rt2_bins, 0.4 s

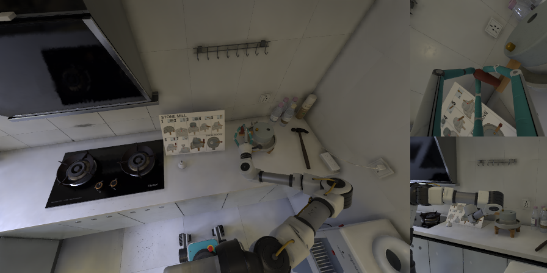R 671 -365 226, 97 -25 -6, -6 0 -100, 24, tips 0 -17 197, 17 8 199, -17 8 199. Base. Camera 104 -23 1026, 56 -10 -82, -18 -98 0

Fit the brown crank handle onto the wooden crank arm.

0 127 126 128 128 128 128 245 128 139 124 115 120 121 142 121 121 128 128 128
